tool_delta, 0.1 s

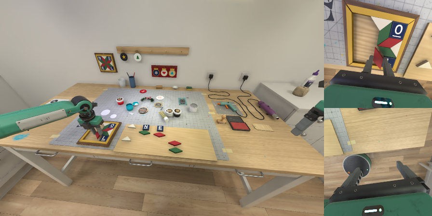R 536 300 250, 0 100 0, 100 0 -3, 110. L -388 514 425, 0 100 0, 99 0 -11, 29. Base. Camera 562, 0 61 79, 100 0 0

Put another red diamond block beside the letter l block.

L500501503500500500495 B500500500
